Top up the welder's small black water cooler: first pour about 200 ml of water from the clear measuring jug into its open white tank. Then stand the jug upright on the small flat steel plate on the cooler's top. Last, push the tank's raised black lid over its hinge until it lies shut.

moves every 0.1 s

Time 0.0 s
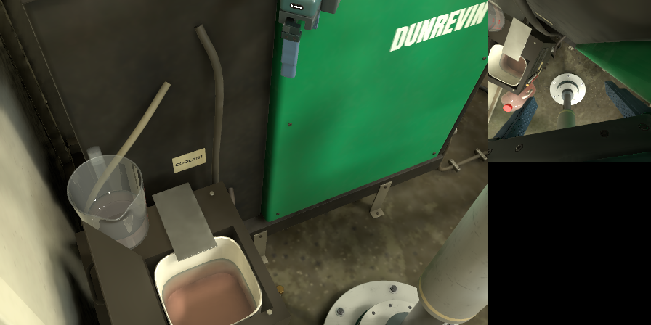C554 R523629401500600500536500593110

R500500500500500500488
R498500497500501500500
R495501493500503500479
R489502486500506500500
R482503479499509501492
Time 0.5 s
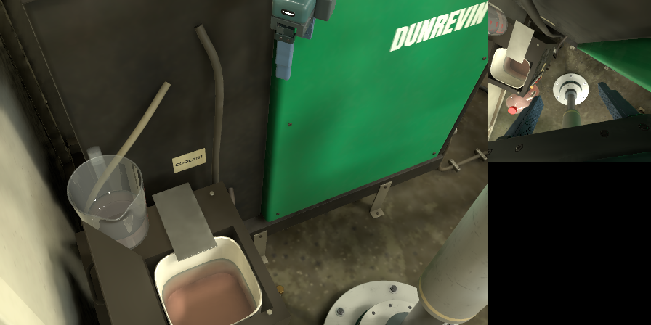C554 R520630397500600500542500591081

R474506474499512501500
R466511471499514501492
R460515472499515501500
R458518475499515501492
R456521477499516501500
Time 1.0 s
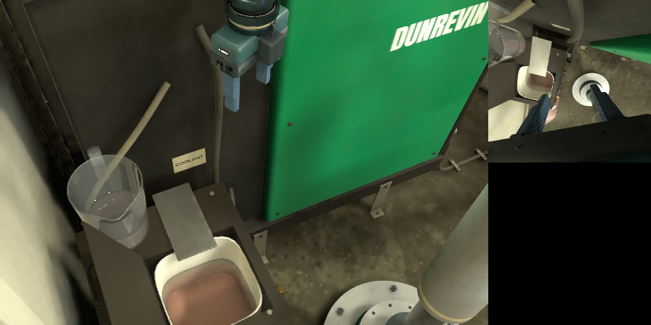C554 R501637382498600499564502577065

R456522479499515501492
R457522480498515501500
R456522480499515502493
R456522480499515502500
R456521480499515502500
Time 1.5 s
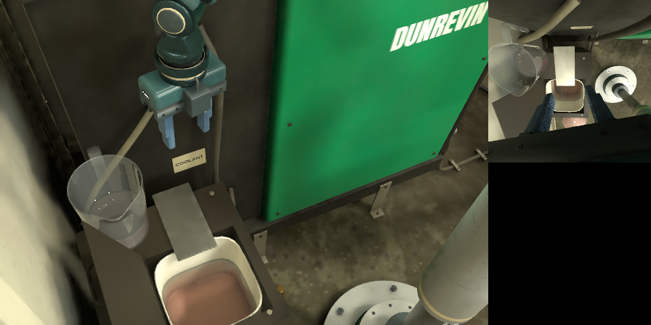C554 R477649371496600498583505556050

R459520482499514501500
R465517484499511501500
R473513488499509501500
R482508492500506501500
R491504496500503501500
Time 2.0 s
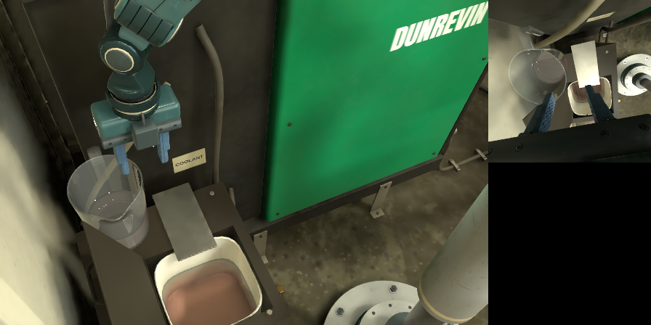C554 R463656365495600497591506542050

R497502498
hold
hold
R500501500
R499504501
R498510503
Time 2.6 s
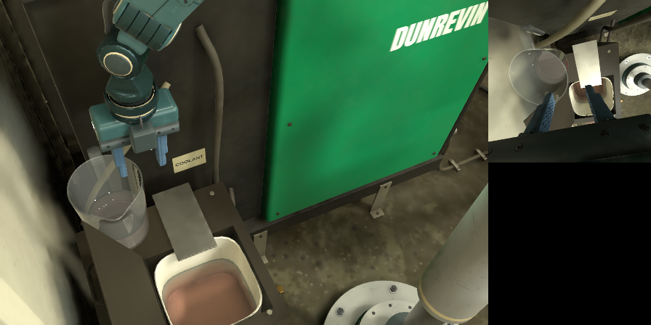C554 R462657365494600497591507541050

R496519506
R495527507500501500500
R494532507
R495536507
R496532505
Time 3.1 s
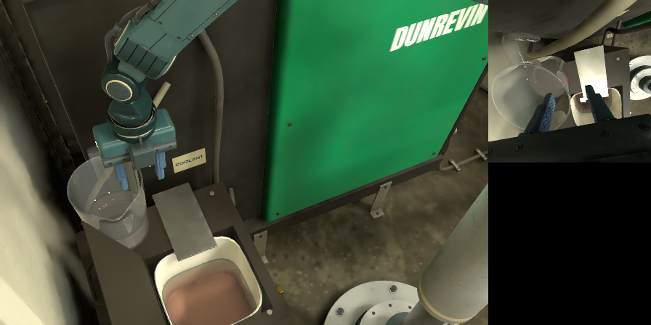C554 R460673368494600497591506540050

R497527503
R498519501
R499512500
R499505500
hold
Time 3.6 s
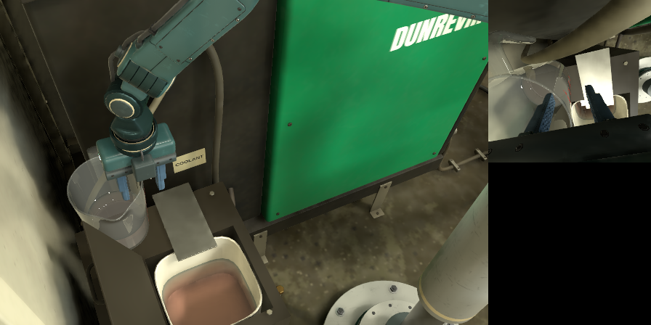C554 R459680368494600497591507540050

hold
R501500500500500500460
R500500500500500500460
R500500500500500500460
hold
R500500500500500500471
hold
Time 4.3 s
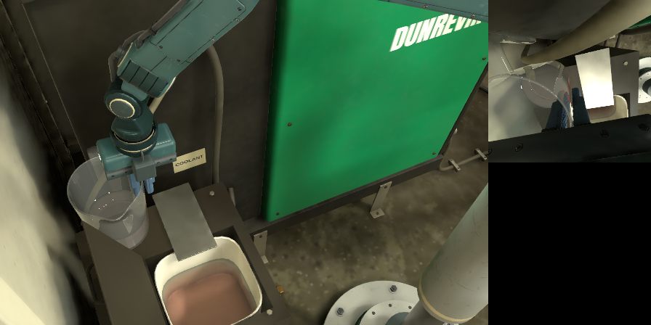C554 R459680368494600497591507540010

hold
hold
hold
hold
hold
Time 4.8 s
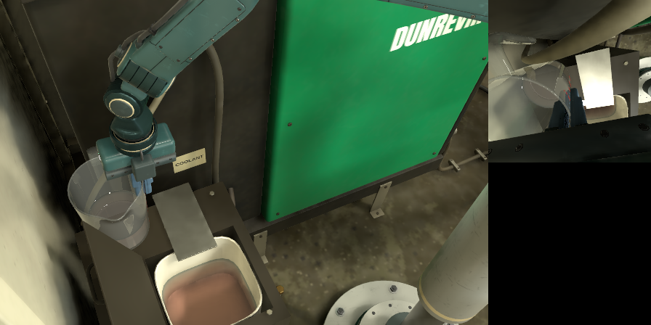C554 R459680368494600497591507540005

hold
R501495500
R501489499
R499477499
R498467499
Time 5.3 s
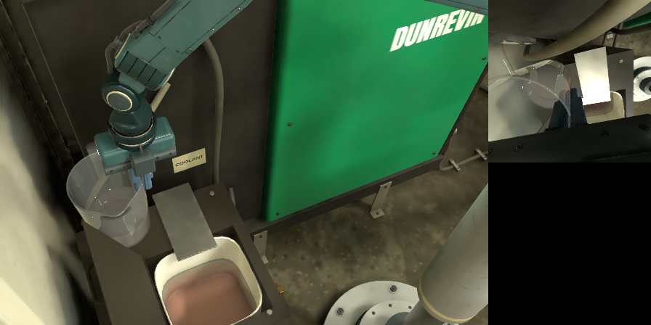C554 R459674368495600498591506540005

R499457499
R501453497
R506454494501500501500
R512457490503501502500
R521463485506501503500
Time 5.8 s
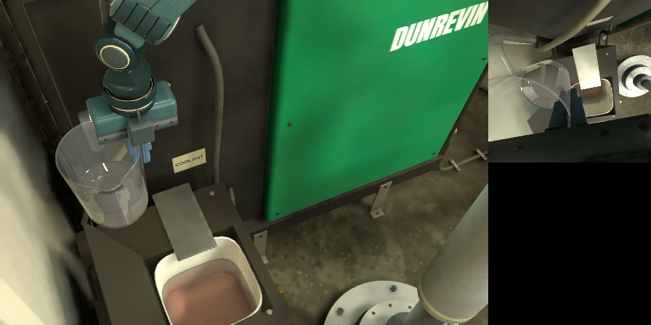C554 R463652365493600501592506540005

R528470481508501504500
R533482482511502505500
R535494486513503505500
R535509492514504505500
R533521497516504506500
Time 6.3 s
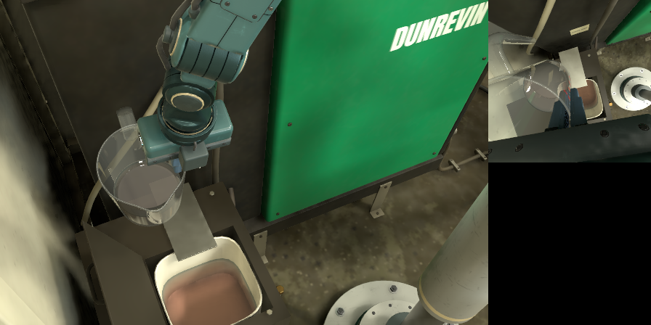C554 R481649358484596525593506536005

R530529500517504506500
R526531502517504506500
R523533502518505506500
R520533502518504505500
R516529502516503505500
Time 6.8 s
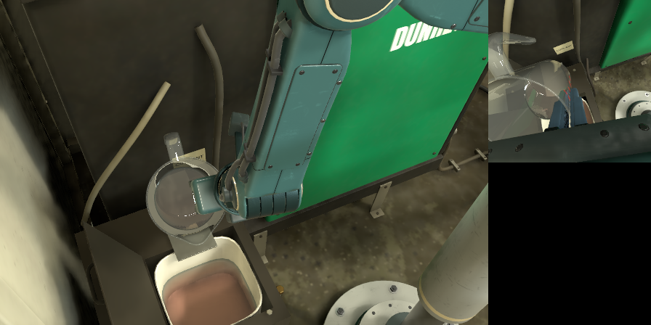C554 R493666360479580556595504531005

R514526502514503505500
R509517501510502503500
R506511500507501502500
R502504500
hold
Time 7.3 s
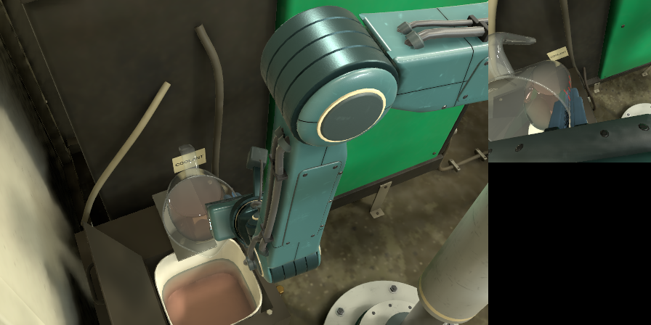C554 R497674360477571566596504529005

hold
R499499500502500501500
R499500501503500502500
R498501503505500503500
R498501504508500503500
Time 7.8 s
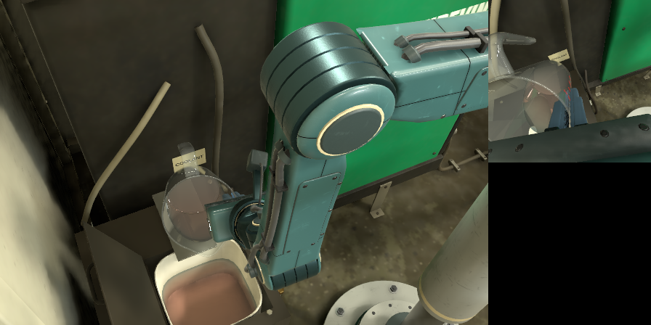C554 R496674361476568570596504529005

R499502503510500503500
R499502501510500503500
R499503500510500503500
R500504498511500503500
R501504497511500504500
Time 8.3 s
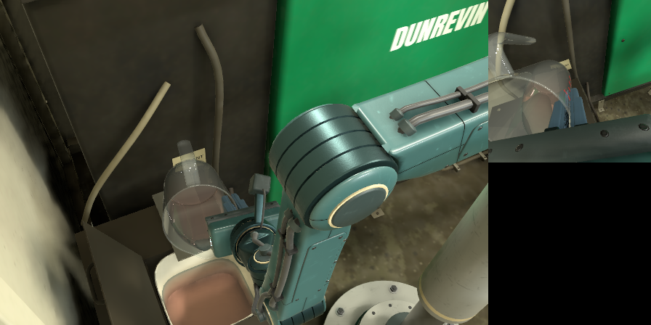C554 R496676361474553581596503529005

R501504496511500504500
R501504496511500504500
R501503496511499503500
R501502496511499503500
R501500496510500503500
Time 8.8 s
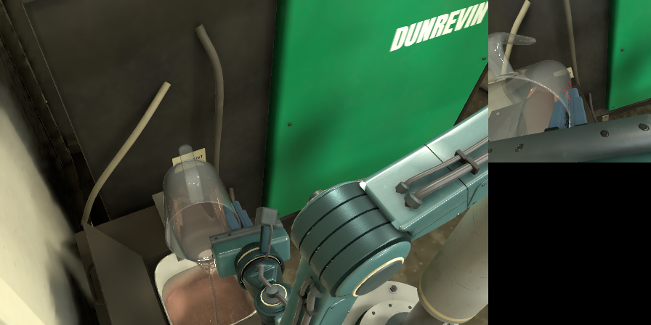C554 R497678360471537589595502530005

R501499496508500503500
R500498497506500503500
R500498499504500502500
hold
hold
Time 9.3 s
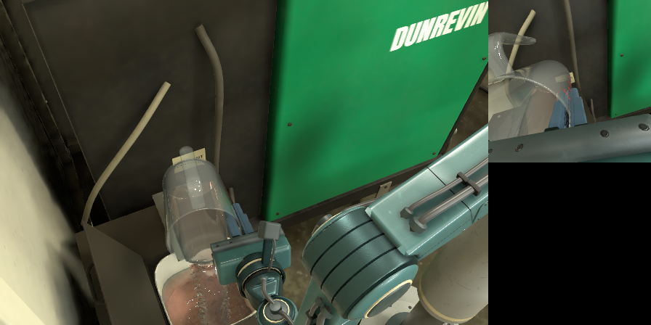C554 R497678358471528592595502530005

hold
hold
hold
hold
hold
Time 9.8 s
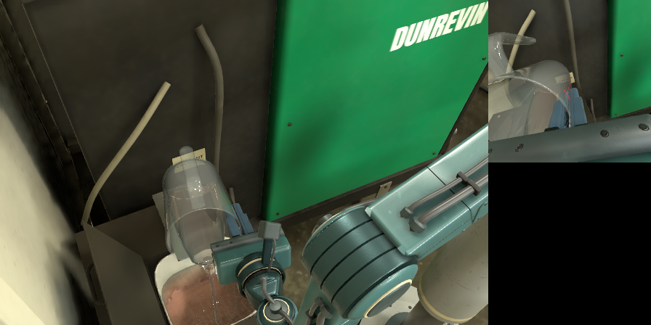C554 R497678358471528591595502530005

hold
R500500500500500500500
R500500501497500500500
R499499503493500499500
R499497505489500498500
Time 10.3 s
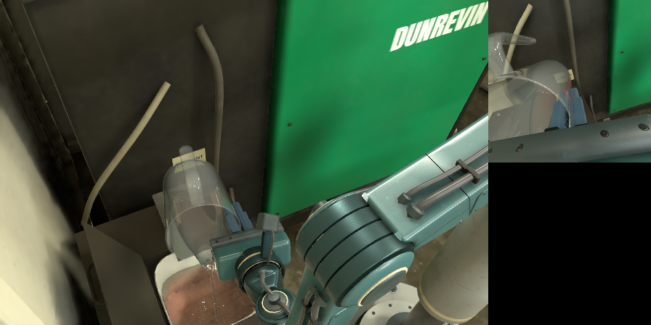C554 R496678359471535589595502530005

R498495506486500497500
R499493506483500497500
R499492505483501497500
R499492504485501497500
R499493504487500498500
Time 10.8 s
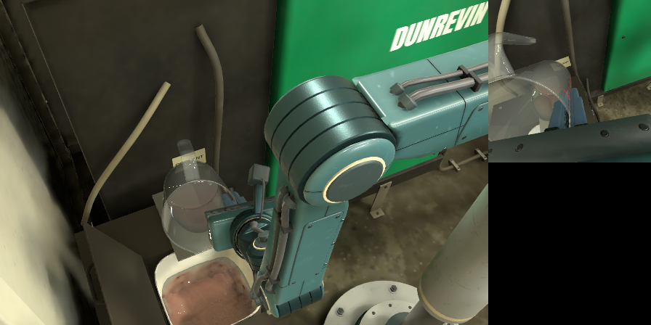C554 R496675362475562575596504529005

R499494503490500499500
R499496501494500499500
R499498500
hold
hold
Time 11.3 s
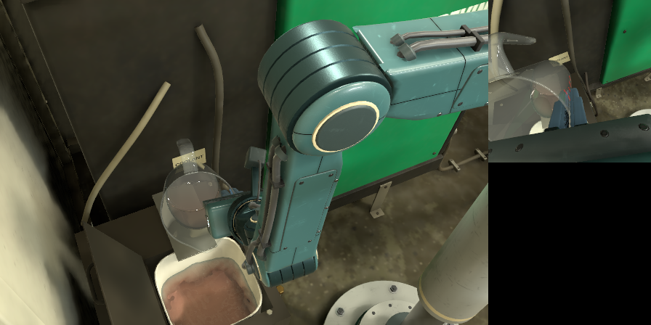C554 R496674363476568569596504529005

R499499500498501501500
R497499500496503500500
R494498500493505499500
R492498498490507499500
R490497499487509499500
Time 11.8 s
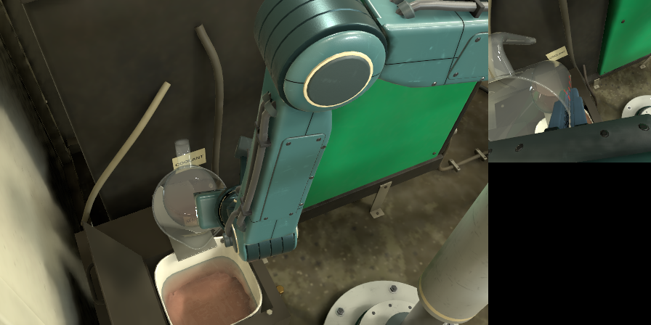C554 R493673362483577562598505520005

R489498500484510499500
R488498501483510500500
R488499502484510501500
R490500503484511501500
R492501505484511501500
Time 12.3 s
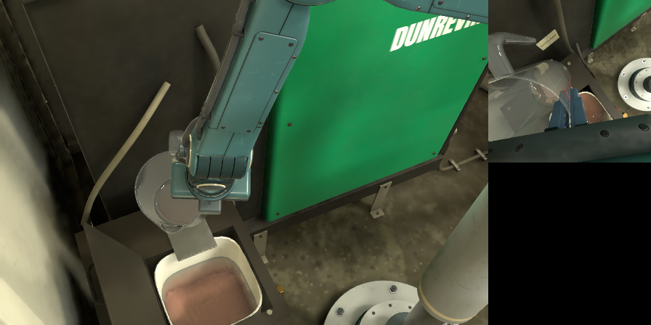C554 R488673363495593538600506499005

R493502507484510502500
R494503508484510503500
R496504509484510504500
R497505510485510504500
R499506509488509503500
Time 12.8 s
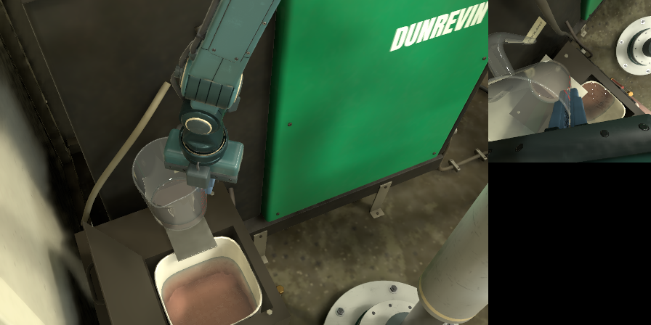C554 R485676367495599512598507481005

R500506507490507503500
R500506504494504502500
R500506503497502501500
R500504501499501501500
R500502501
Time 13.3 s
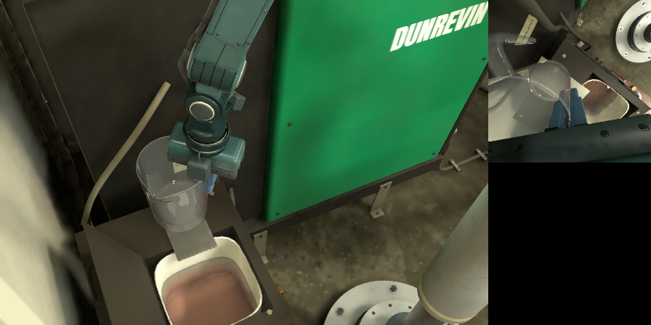C554 R485679370493600502596507473005

hold
R500500500500500500500
hold
hold
R500500500500500500530
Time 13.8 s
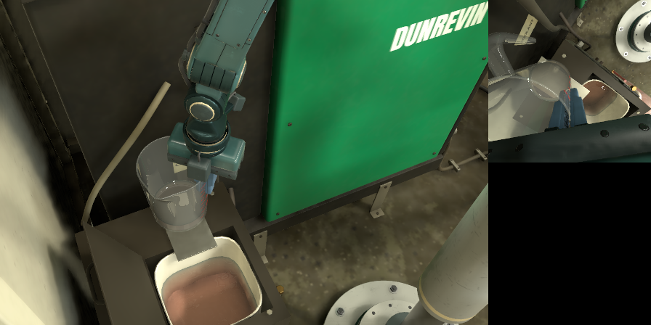C554 R485679370494600502596507472005

hold
hold
hold
hold
hold
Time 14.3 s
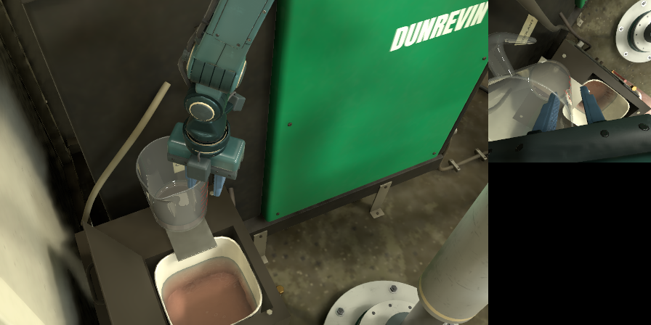C554 R485679370493600502596507472035

hold
hold
R500495500
R501489500
R501478499
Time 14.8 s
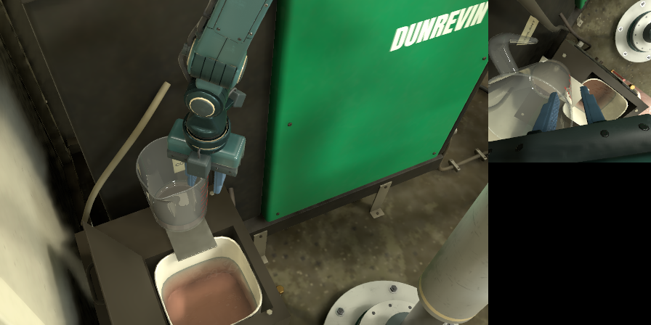C554 R486676369493600502596507472035

R501470498
R499465493500497501500
R497466487500494502500
R492473478499491503500
R488481470499488504500
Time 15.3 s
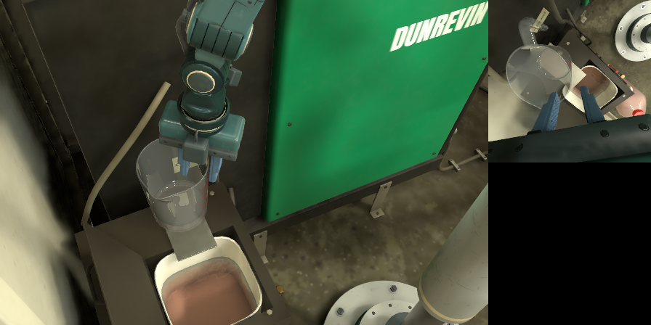C554 R484660362490599500598510482035

R485487464500485505500
R483490460500483506500
R483492458499483506500
R482493458499483506500
R483493458500483506500
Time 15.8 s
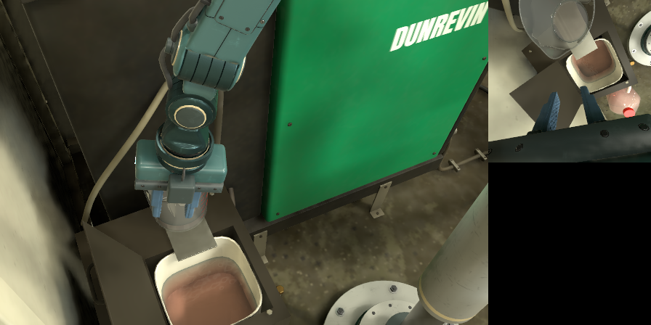C554 R475655341480598495597520512035

R483493458500482507500
R482494458499483507500
R483496460499486505500
R483500460499489504500
R483504462500492503500
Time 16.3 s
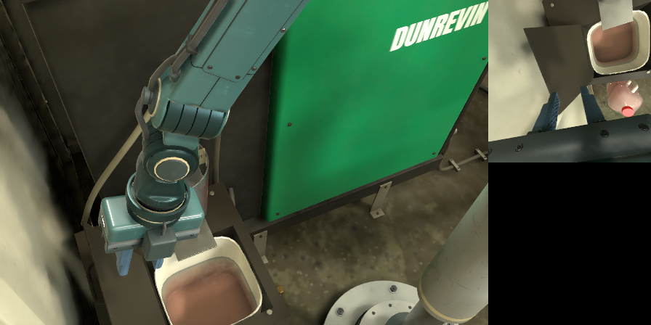C554 R466653319473595488588530536035

R485506468500495502500
R487507474
R490506482
R494505488
hold
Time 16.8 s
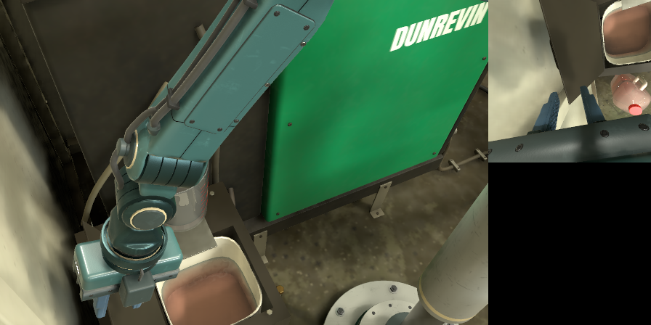C554 R461656308472595488587531538035

hold
hold
R500500500
hold
R499503500
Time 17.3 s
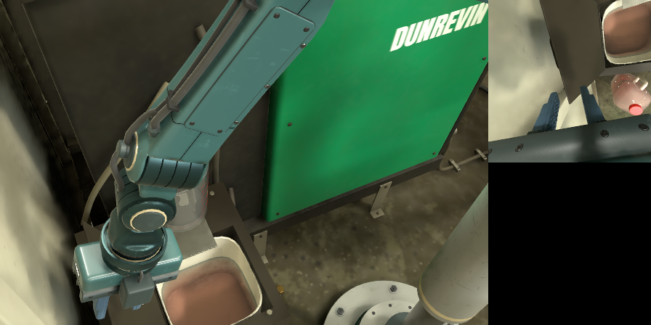C554 R461656308472595488587531538035

R498506499
R497511499
R498514499
R502515501
R506513503500500501500
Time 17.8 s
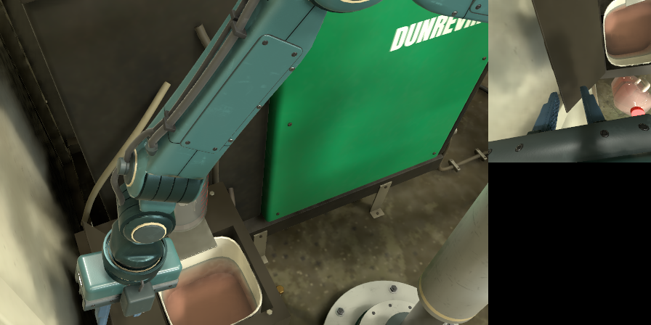C554 R461663308472595488587531538035

R515509506499500502500
R523504510499500502500
R531503513499500501500
R533503514499500501500
R534502514499500503500
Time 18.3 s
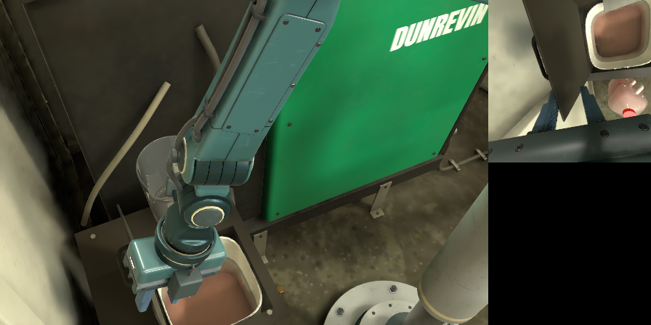C554 R474664314468593486585535538035

R534503514498500504500
R534507514498500504500
R533511514498500504500
R532516514498500505500
R531519514498500505500
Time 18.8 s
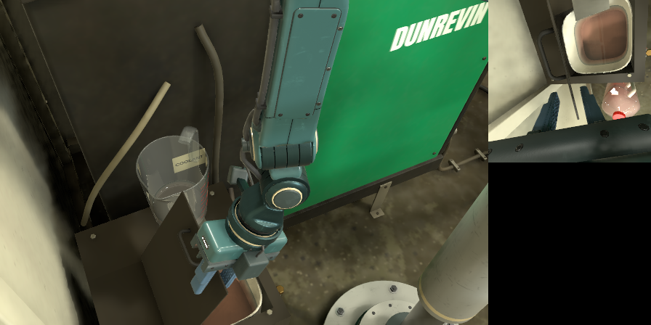C554 R492670322460590482582544537035

R530524512498500504500
R528527511498500503500
R525531511499500503500
R522531510499500503500
R517530507498500503500
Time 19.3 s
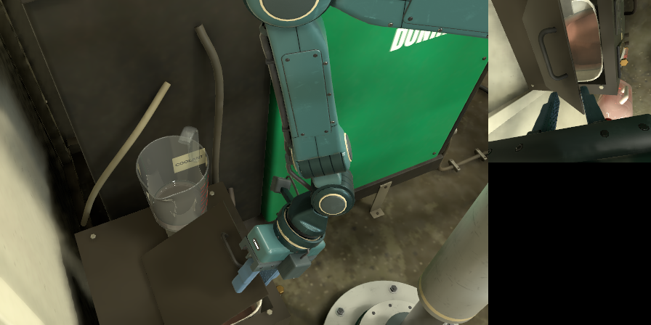C554 R505685328455587480579550535035

R515529506498500503500
R511525505499500503500
R510522504
R508517504
R509512503
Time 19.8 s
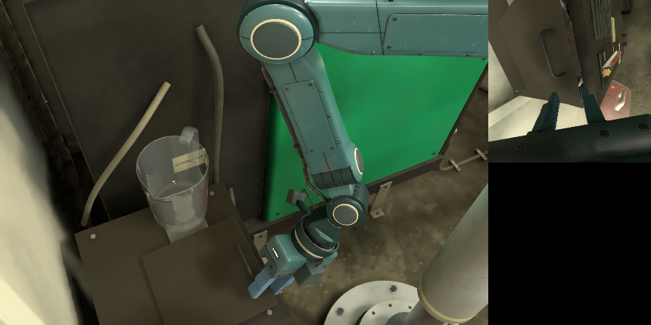C554 R510697330452585478577553535035

R508506503
R508503503
R506501503
R504501502
R502500501
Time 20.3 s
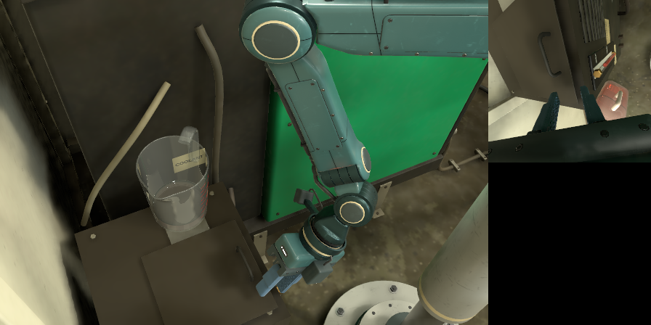C554 R513698332452585478578553535035

hold
hold
hold
R500495499500500499517
R499489499501500498533
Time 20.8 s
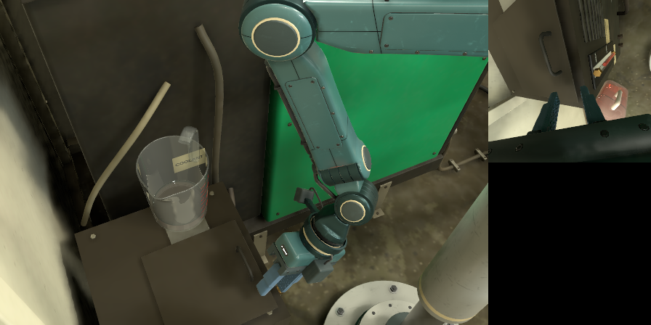C554 R514696332453585479578552535038

R497480499502500496500
R495472498502500495530
R493463497503500493500
R493459497504500491500
R493460498504500492500
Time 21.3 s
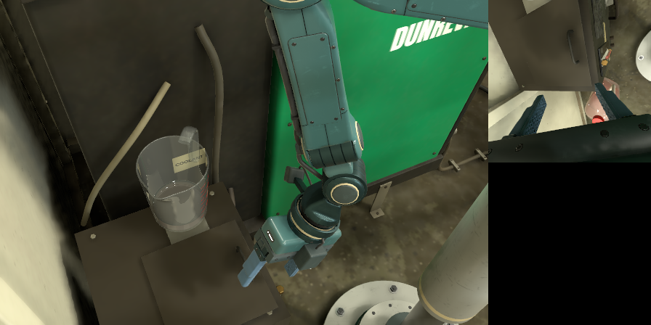C554 R511679330463591483583541537079

R495466498503501493500
R497477499502501495500
R497485499502500497500
R499493499
hold
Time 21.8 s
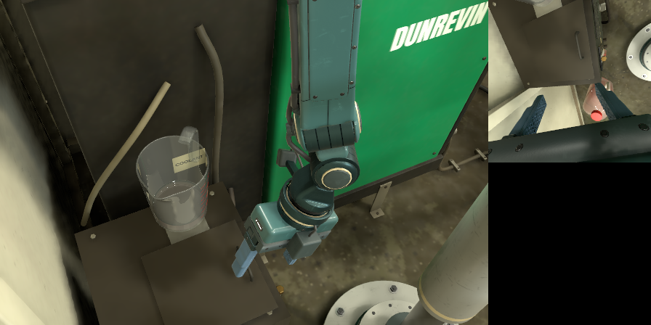C554 R509670330469594487586534538079

R500500500
hold
hold
hold
hold
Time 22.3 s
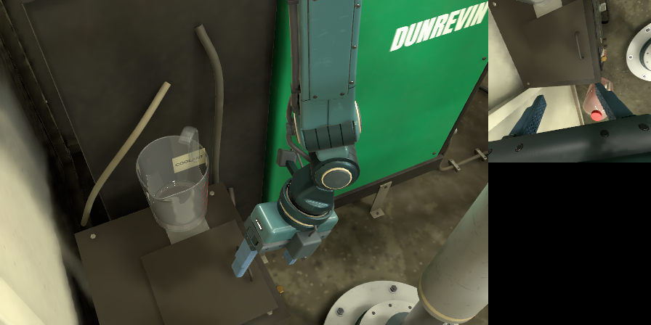C554 R509670330469594487586534538079

hold
hold
hold
hold
hold
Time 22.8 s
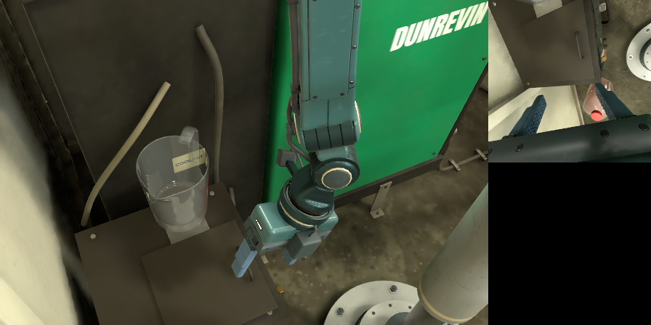C554 R509670330469594487586534538079

hold
hold
hold
hold
hold
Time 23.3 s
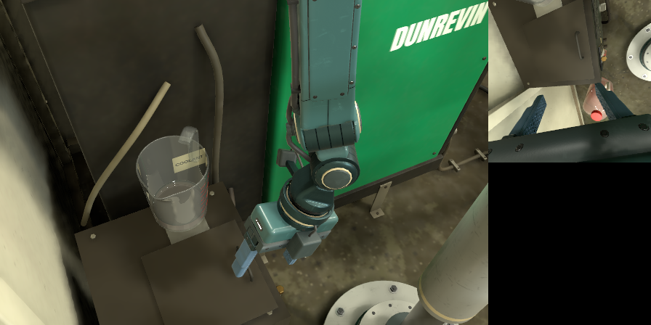C554 R509670330469594487586534538079

done
